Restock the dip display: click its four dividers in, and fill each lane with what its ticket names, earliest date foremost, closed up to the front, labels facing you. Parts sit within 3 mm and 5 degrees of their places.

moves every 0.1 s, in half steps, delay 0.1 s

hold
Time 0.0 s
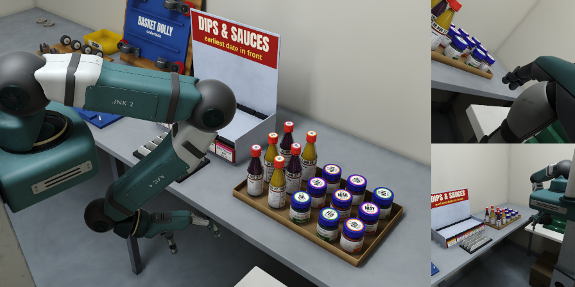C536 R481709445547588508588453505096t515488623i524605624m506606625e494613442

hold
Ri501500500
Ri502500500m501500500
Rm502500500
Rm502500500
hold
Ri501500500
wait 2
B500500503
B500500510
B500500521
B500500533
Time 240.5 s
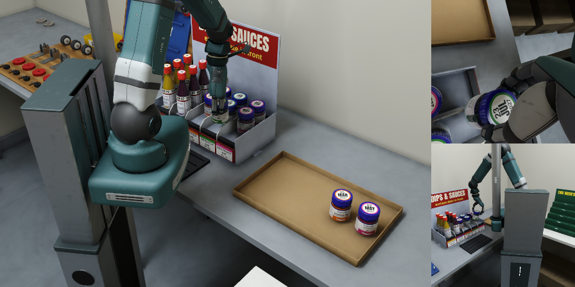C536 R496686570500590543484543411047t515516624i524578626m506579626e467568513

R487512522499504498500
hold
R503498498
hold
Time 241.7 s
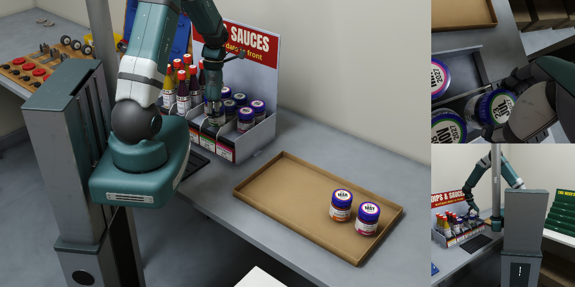C536 R494696577502592539481538410047t515516624i524578626m506579626e470575525

R500524500
R499516498
R499510498
R499506498
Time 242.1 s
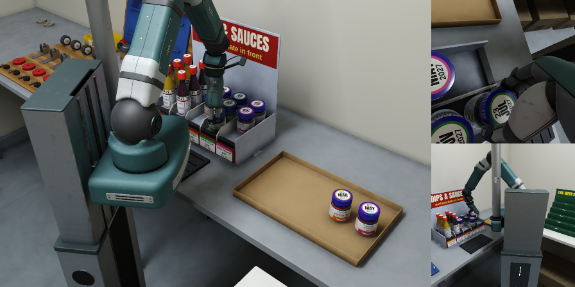C536 R495702578502592538481538410047t515516624i524578626m506579626e471578528

hold
hold
Rt500508499i500496499m500495499
Rt500501500i500501500m500500501
Rt500498500i500502500m500502500
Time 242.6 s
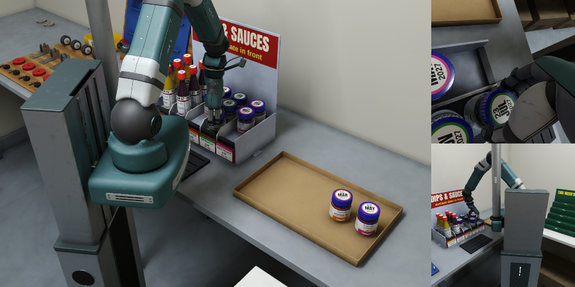C536 R494703578502592538481538410048t515516624i524578625m506579626e471578529

Rt500496500i500504500m500504500
Rt500490500i500510500m500510499
Rt501490500
Ri500505500m500505500
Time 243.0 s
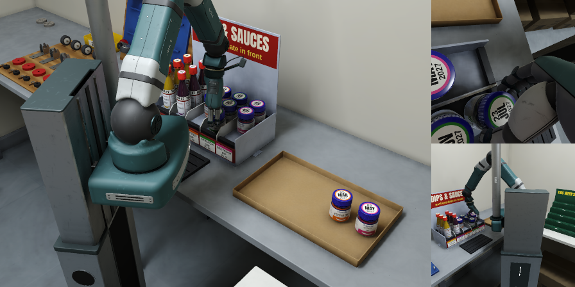C536 R494703578502592538481538410063t515508624i524586626m506586626e471578529

R500500500
hold
R500496500
R500490500t500501501
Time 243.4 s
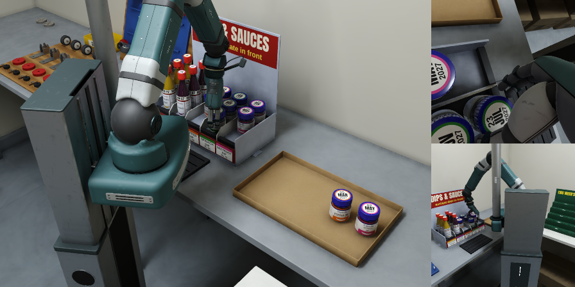C536 R495703578502592538481538410070t515503624i524588626m506589626e471578529

R500486500t500502501
R500480500t500502500
R500470500
R501458497
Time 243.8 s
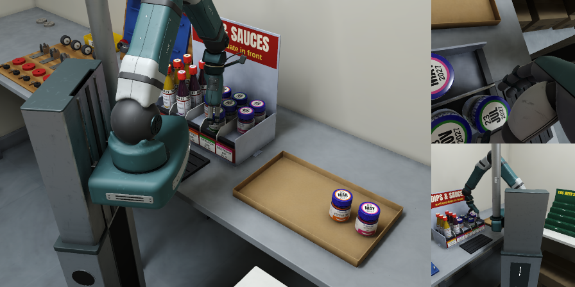C536 R495699578502592539481538410068t515505625i524588626m506589626e471577527

R499446494
R514452477503500501500
R544470452505498504500
R574486429508498505500
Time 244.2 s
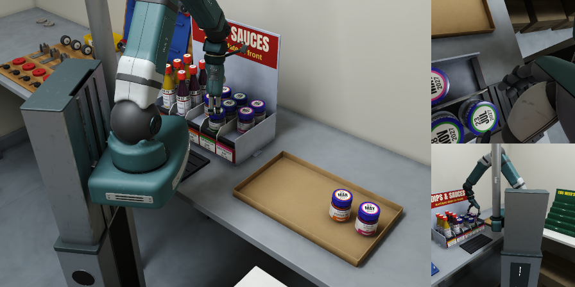C536 R497689574501592540481539410068t515505624i524588626m506589626e469572521

R587496417509498504500
R590502410509500504500
R589504408511500503500
R589504411510500501500
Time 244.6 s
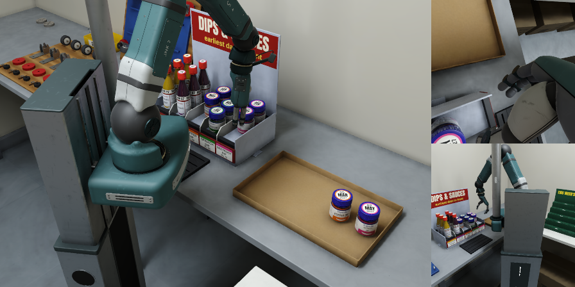C536 R516688556498589546480545413068t515505624i524588626m506589626e475569510

R589506411509500499500
R590506413511498498500
R590506413510498497500
R590508413508498498500
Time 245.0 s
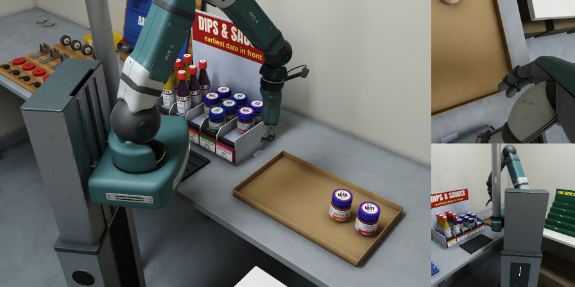C536 R536689536497585553482551416068t515505624i524588626m506589626e483568500

R591508412507496496500
R592508413509492495500
R594510412506490494500
R594512412506490494500
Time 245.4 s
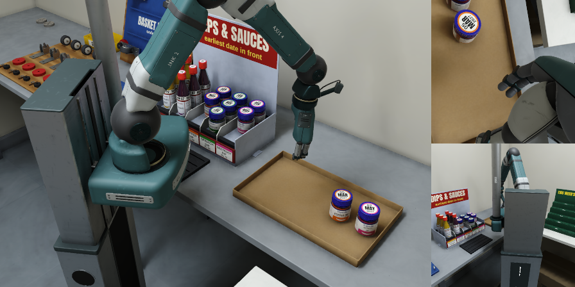C536 R555691517497582557487556419068t515505624i524588626m506589626e493571492

R594512412505488492500
R594514412505486492500
R595518410503484493500
R594522412502482492500
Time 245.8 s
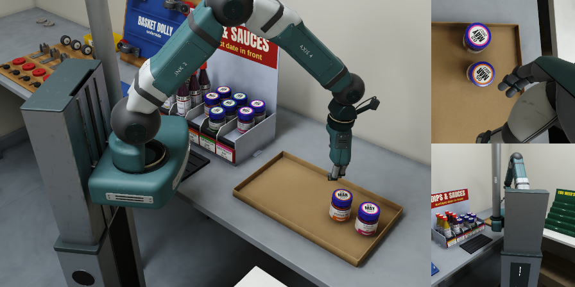C536 R575693498494580560497560420068t515505624i524588626m506589626e504578484

R592526416502480492500
R577532427500480493500
R560538445500482493500
R537534468500488496500
